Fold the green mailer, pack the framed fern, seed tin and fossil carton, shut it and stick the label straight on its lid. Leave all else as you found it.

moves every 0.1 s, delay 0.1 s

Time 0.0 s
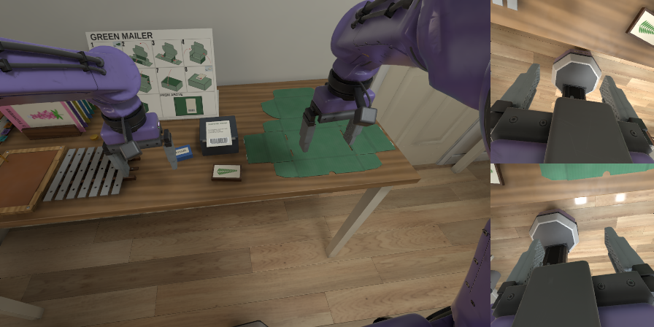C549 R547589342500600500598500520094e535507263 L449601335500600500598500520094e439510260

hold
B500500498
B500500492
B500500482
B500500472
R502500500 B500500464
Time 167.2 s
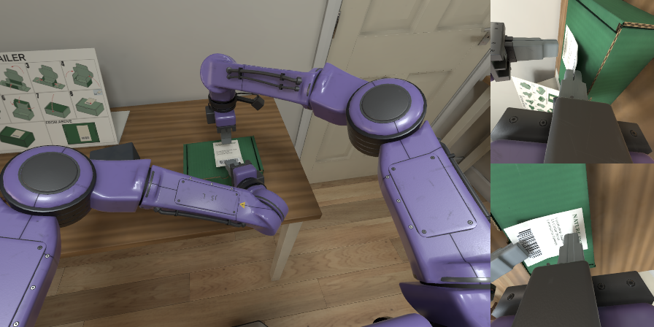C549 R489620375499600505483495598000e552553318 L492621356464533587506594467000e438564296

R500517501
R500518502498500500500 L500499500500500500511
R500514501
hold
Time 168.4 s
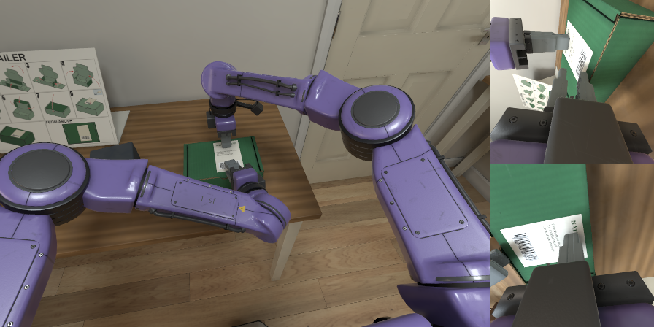C549 R488625376499600504484496599000e550556319 L491617349465537586506593463020e435561296

R500498499500500500500 L443466483471500495500e421476477
R501493496501500500500 L429467484469500494506e412483468
R503492482 L421472485470500494500e412491460
R506494469 L417475485473500495505e416497453
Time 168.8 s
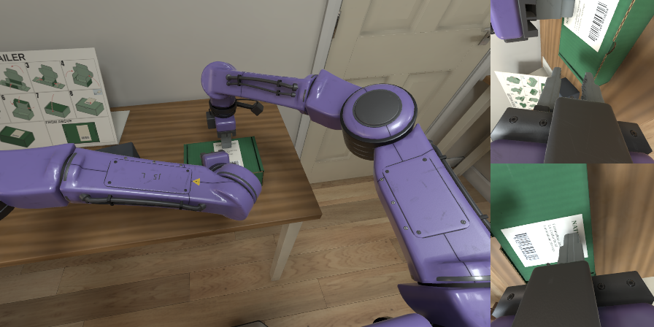C549 R489624374499600504483496599000e552554318 L472608344467563571511577437034e411555288

R505503468500500500500 L418481485477500496500e427503451
R504509477499500500500 L422486487481500497500e437507451
R502511489 L435492491486500498500e453509459
R501507496 L451497494491500498500
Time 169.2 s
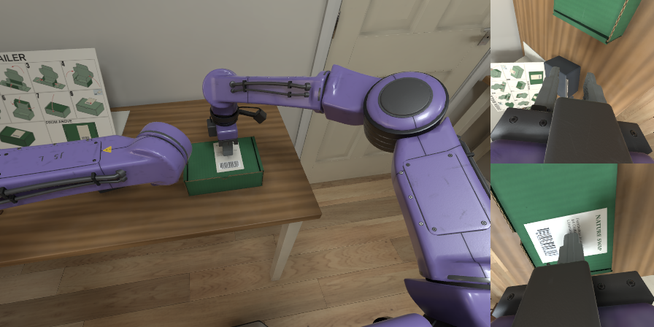C549 R490625367499600504483496599000e557551318 L449603341470578556513561422039e390556274

R501498497 L470499496
R502493493500500500500
R504493480e514490497
R506495468
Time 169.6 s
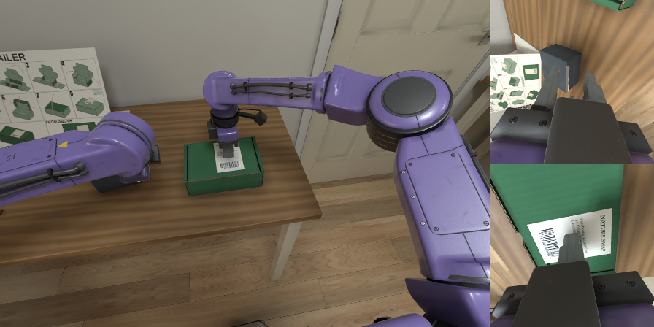C549 R490624365499600504483496599000e559549317 L441602340471580552514558419039e385558269

R506503469
R504510478499500500500 L500500500
R502510489
R501508496
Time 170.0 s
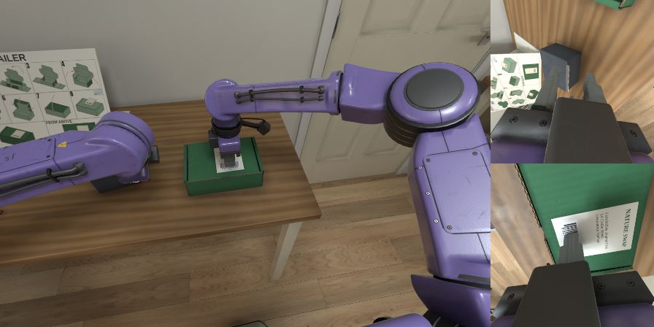C549 R492625357499600504484496599000e563547316 L441603340471580552514558419039e385558269

hold
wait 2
R500497499
R501488499499500500510
R504473499499500500507
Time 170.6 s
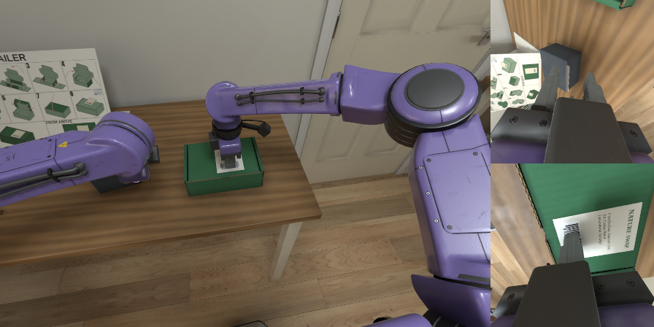C549 R492625357499600504484496599000e563547316 L441603340471580552514558419039e385558269

R511458500500501500514e513482491
R528451499501503500500e529478487
R547452499502506501520e546478482
R565459499502508501500e560481478
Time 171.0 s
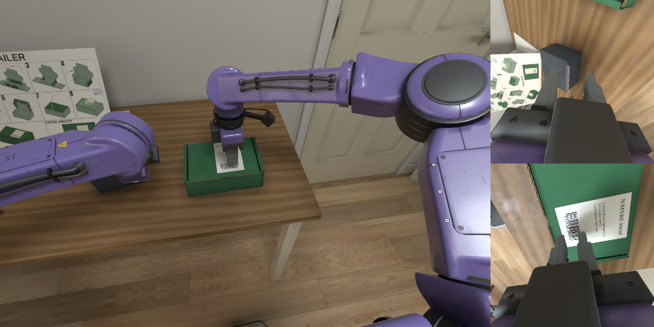C549 R496614357499600504485496599033e570540313 L441603340471580552514558419039e385558269

R575468498502509501516e567487474
R578478498502509501500e567495472
R575486497502509501506e562501472
R562493498502508500500e550505476
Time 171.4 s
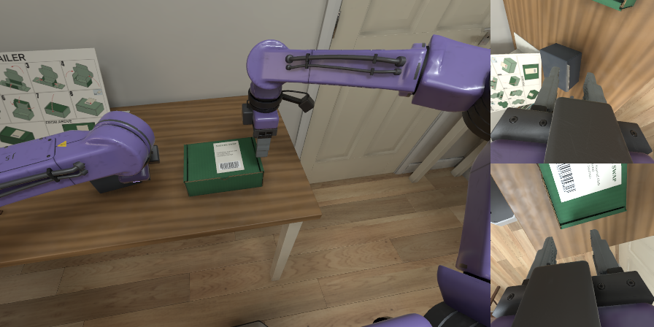C549 R517604356498600507494493600060e590538304 L441603340471580552514558419039e385558269

R546497498501506500500
R528500499
hold
hold
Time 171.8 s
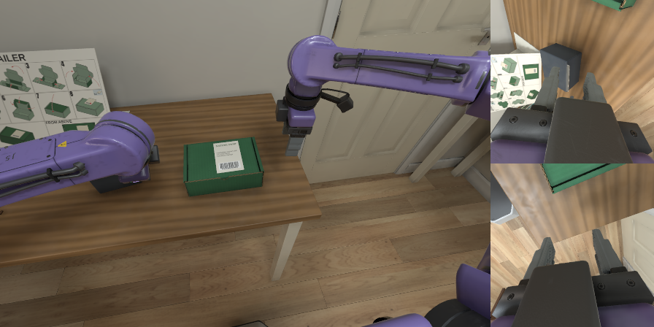C549 R531603355498600509500491600060e599539300 L441603340471580552514558419039e385558269

hold
hold
hold
hold
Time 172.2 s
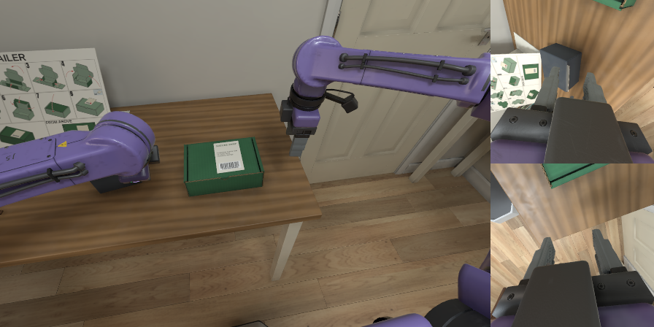C549 R532603355498600509501491600060e600539300 L441603340471580552514558419039e385558269

hold
hold
hold
hold
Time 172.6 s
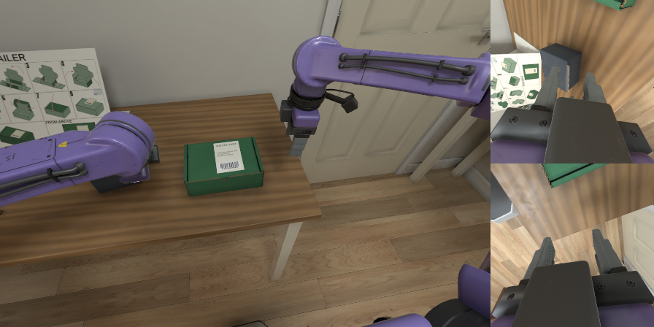C549 R532603355498600509501491600060e599539300 L441603340471580552514558419039e385558269

hold
hold
hold
hold
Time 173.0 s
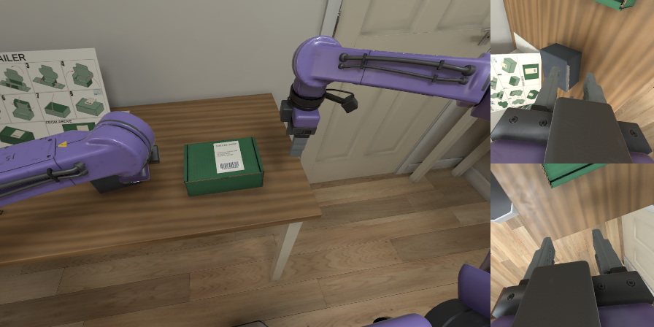C549 R532603355498600509501491600060e599539300 L441603340471580552514558419039e385558269

done
